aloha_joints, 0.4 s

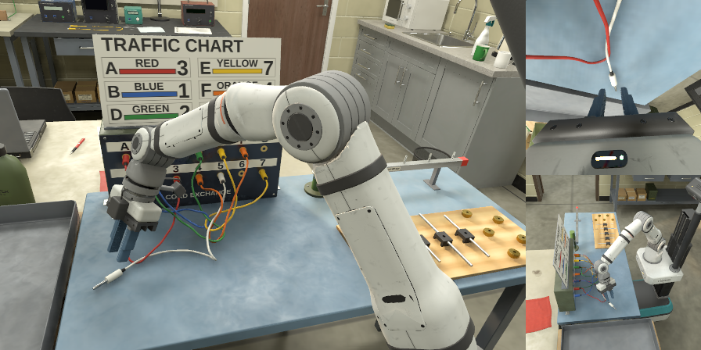R joints -33 33 89 31 59 -100, 505 405 925, -20 40 -90, -90 -44 0, 27. Torso joints 407. Base. Camera -108 362 1464, 79 -33 -52, -34 -94 8
[-0.574, 0.577, 1.561, 0.544, 1.022, -1.748, 0.25, 0.407, 0.000, 0.000, 0.000]

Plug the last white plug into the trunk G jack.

[-0.576, 0.607, 1.553, 0.561, 1.024, -1.812, 0.25, 0.407, 0.000, 0.000, 0.000]
